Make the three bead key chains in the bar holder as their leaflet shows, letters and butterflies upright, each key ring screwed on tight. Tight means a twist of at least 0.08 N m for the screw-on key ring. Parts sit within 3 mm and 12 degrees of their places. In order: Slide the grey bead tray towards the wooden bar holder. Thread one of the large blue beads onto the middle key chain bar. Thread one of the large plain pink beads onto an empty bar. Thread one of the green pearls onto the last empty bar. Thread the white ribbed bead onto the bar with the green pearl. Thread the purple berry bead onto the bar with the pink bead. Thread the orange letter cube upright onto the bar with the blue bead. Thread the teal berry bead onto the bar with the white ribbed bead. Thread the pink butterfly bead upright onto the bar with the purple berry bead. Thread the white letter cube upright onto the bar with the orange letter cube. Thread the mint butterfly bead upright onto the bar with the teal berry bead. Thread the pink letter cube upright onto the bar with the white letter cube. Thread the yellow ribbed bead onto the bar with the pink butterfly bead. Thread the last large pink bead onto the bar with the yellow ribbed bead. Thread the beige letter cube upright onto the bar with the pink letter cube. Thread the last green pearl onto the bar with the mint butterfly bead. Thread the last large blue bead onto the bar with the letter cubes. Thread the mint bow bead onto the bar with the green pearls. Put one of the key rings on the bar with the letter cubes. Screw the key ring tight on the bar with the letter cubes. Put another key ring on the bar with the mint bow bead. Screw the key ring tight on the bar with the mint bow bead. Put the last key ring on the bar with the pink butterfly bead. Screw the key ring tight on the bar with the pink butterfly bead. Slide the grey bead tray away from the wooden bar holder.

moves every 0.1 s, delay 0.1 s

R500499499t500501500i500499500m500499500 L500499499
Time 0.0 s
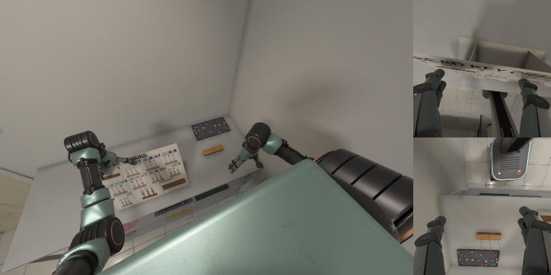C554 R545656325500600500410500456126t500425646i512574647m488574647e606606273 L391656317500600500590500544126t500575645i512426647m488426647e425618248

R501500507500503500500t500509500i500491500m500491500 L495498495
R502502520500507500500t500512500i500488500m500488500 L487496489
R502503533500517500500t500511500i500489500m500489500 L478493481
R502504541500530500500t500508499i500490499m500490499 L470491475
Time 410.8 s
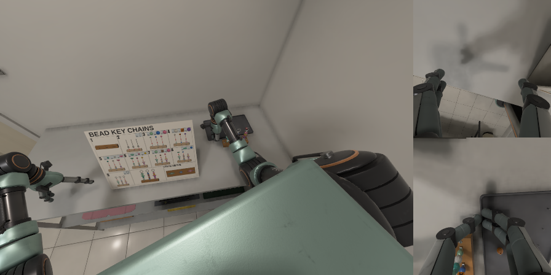C554 R512664369500600500480500598000t500491646i512507646m488507647e545620298 L353651292500600500590500544126t500575645i512426647m488426647e394610226

Rt500511495i500494497m500490496
R501499500t500509496i500496498m500491496
R502500502t500504499i500499500m500494498
R503501505
R505501508500501500500
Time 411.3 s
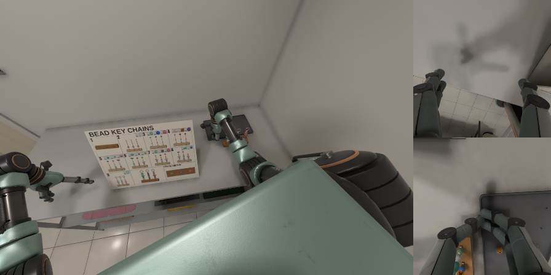C554 R512663370500600500480500598000t500496643i512505645m488504646e545620299 L353651292500600500590500544126t500575645i512426647m488426647e394610227

R507502511i500498499
R509503515501501500500t500504498m500496498
R510503516t500506498i500498499m500496498
R511503517500501500500t500507497i500498499m500495498
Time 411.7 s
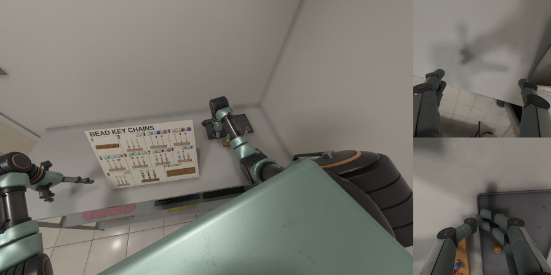C554 R514663374500600500481500598000t500493645i512505645m488502646e546618303 L353651293500600500590500544126t500575645i512426647m488426647e394610227

R512503517500502500500t500507497i500497499m500495498
R511502516t500508497i500496499m500494498
R511502514501501499500t500508497m500494497
R511502514
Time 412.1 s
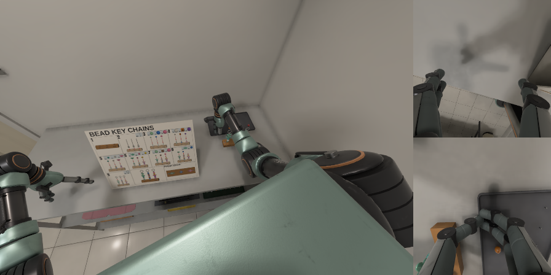C554 R517663380499600499482500598000t500494644i512504645m488502646e547615308 L353651293500600500590500544126t500575645i512426647m488426647e394610227

R511502513501501500500
R511502513i500497498
R511502512501501500500
R511502512501501499500
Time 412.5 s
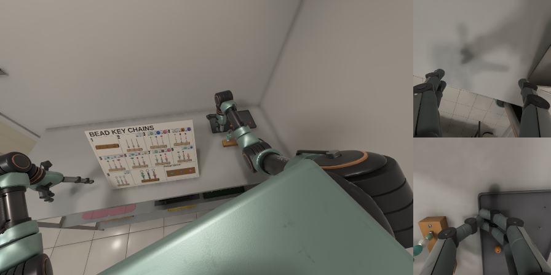C554 R520663385499600500484500599000t500495644i512503645m488502646e548613311 L353651293500600500590500544126t500575645i512426647m488426647e394610227

R510502511t500507496m500495497
R509503509500501500500
R508502507
R508502506
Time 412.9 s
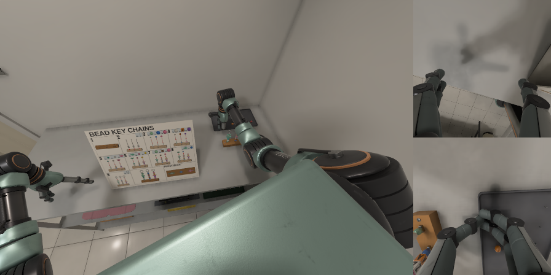C554 R522663389499600500485500599000t500495644i512503644m488502645e549611314 L353651293500600500590500544126t500575645i512426647m488426647e394610227

Rt500507497
Rm500496498
Rt500506497
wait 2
R501500500500500500500
hold
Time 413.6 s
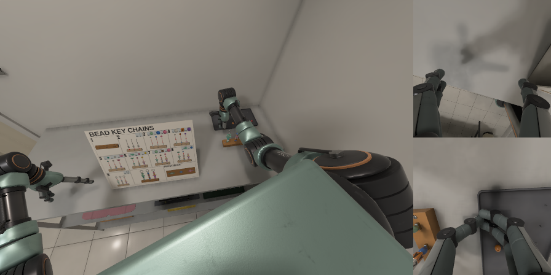C554 R524663390499600500485500599000t500494643i512503644m488502645e549610315 L353651293500600500590500544126t500575645i512426647m488426647e394610227

hold
hold
R501499499500500500500
hold
hold
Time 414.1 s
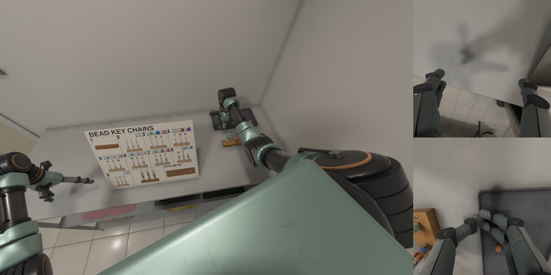C554 R523663389499600499485501599000t500495643i512503644m488502645e549610314 L353651292500600500590500544126t500575645i512426647m488426647e394610226

Rm500496498
Rt500505497i500498499m500497498
R502500501501500499500t500496500i500506501m500506500
R503501502502500499500t500481502i500518503m500519502
Rt500473502i500520502m500523502
R502499499t500474502i500522501m500525501
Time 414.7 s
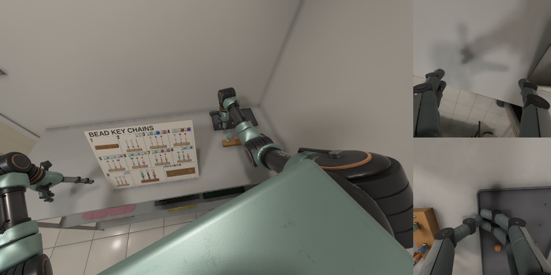C554 R524663390500600501485500599000t500491643i512508645m488507646e549610314 L353651292500600500590500544126t500575645i512426647m488426647e394610226

R501493499t500486500m500516500
R500486499500503500500t500496500
R500479499500512500500m500503500
R500476499500521500500
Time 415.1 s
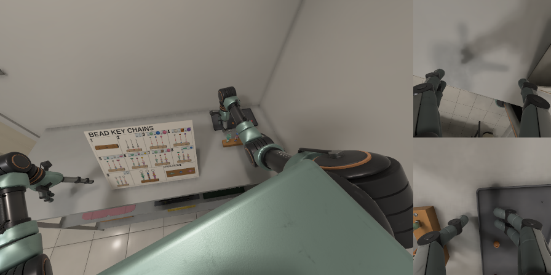C554 R524661390500600501487499599046t500466645i512529646m488531647e550610314 L353651292500600500590500544126t500575645i512426647m488426647e394610226

R500476499500524500500t500501500
R500477499500524500500t500501500m500499499
R501482499500519500500
R501486499500514500500
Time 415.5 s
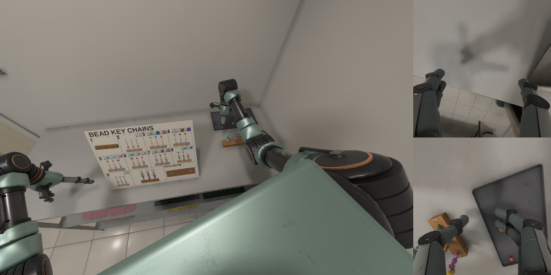C554 R524651390501600501520499598046t500467645i512530646m488531647e550609316 L353651292500600500590500544126t500575645i512426647m488426647e394610226

R501490499500510500500
R500494499500507500500
R500497499
hold
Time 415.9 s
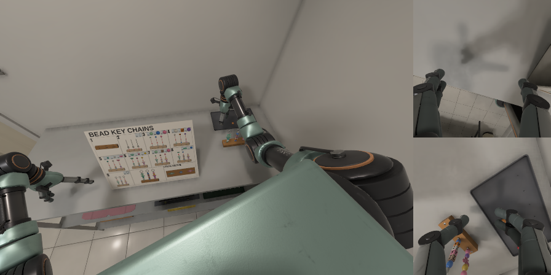C554 R524647390501600501536499593045t500468645i512530646m488530646e550608317 L353651292500600500590500544126t500575645i512426647m488426647e394610226

R501499499
hold
hold
hold
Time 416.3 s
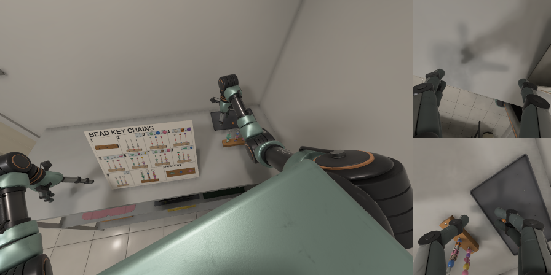C554 R524646390501600501537499593045t500468645i512530646m488530646e550608317 L353651292500600500590500544126t500575645i512426647m488426647e394610226

hold
hold
hold
hold
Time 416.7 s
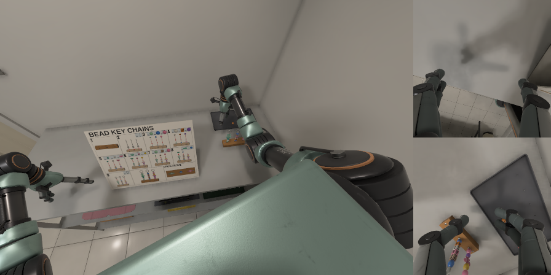C554 R524646390501600501537499593045t500468645i512530646m488530646e550608317 L353651292500600500590500544126t500575645i512426647m488426647e394610226

done
